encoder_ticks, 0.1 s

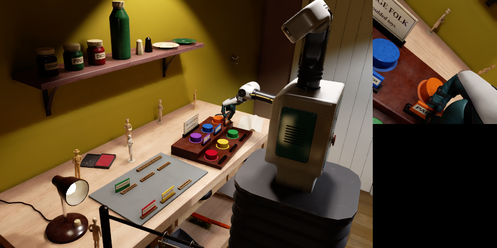R joints 7 61 80 63 -51 -10, 465 -607 972, 7 -6 -100, 100 -1 7, 0, tips 15 37 124, 23 51 125, 6 52 125, -10 43 56, -22 42 51. Torso joints 433. Base. Camera -142 934 1684, 45 -79 -42, -87 -50 2
2130,2741,2959,2765,1468,1934,0,15,37,124,23,51,125,6,52,125,-10,43,56,-22,42,51,433,0,0,2048

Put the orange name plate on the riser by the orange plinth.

2143,2738,2940,2796,1457,1916,0,15,46,121,22,46,123,5,48,122,-10,44,55,-21,42,51,433,0,0,2048
